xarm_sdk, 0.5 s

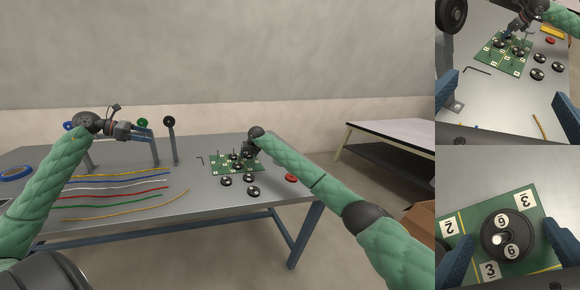R 952 207 23, 42 22 -88, 46 -89 0, 82. L 546 576 250, 68 -62 -38, -66 -75 4, 110. Camera 143 46 510, 80 38 -46, 43 -90 0
right.set_servo_cartesian([951.5, 207.4, 23.1, -179.9, -28.1, 27.0])
right.set_gripper_position(630)
left.set_servo_cartesian([546.1, 576.2, 250.4, 173.9, -67.4, -35.9])
left.set_gripper_position(850)

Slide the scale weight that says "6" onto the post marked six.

right.set_servo_cartesian([951.2, 208.1, 23.2, -180.0, -27.9, 27.1])
right.set_gripper_position(378)
left.set_servo_cartesian([546.2, 576.2, 250.4, 174.0, -67.4, -36.1])
